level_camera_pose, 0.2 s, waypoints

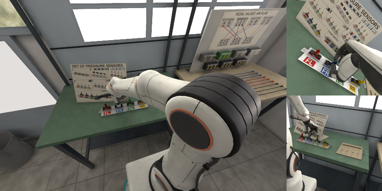R -186 575 507, 0 100 0, -29 0 96, 6, tips 25 46 154, 25 87 157, 9 61 105, -14 57 94, -30 56 84. Base. Camera 1492, 0 70 72, 100 0 0
R453644377500600500471500596006t500500500i500500500m500500500r500500500l500500500 B500500500

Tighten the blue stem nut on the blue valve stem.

R453643377499600500457500591006t501499500l501500500
